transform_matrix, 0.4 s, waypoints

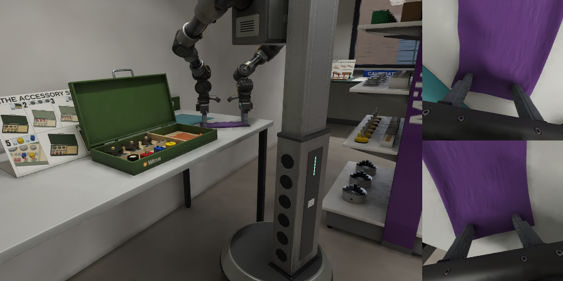R 363 -136 15, 0 0 -100, 83 -56 0, 69. L 492 54 15, 0 -1 -100, -83 56 0, 70. Base. Camera -723 967 391, 75 -59 -30, -62 -78 -2
right matrix: 0.560 0.829 0.001 0.363 0.829 -0.560 0.002 -0.136 0.002 -0.001 -1.000 0.015; gripper: 0.069
left matrix: -0.561 -0.828 0.000 0.492 -0.828 0.561 -0.006 0.054 0.005 -0.003 -1.000 0.015; gripper: 0.070
base: 0.000 0.000 0.000

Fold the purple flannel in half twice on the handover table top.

right matrix: 0.544 0.839 -0.002 0.365 0.839 -0.544 0.001 -0.138 0.000 -0.002 -1.000 0.049
left matrix: -0.542 -0.840 0.001 0.491 -0.840 0.542 -0.004 0.056 0.003 -0.003 -1.000 0.049
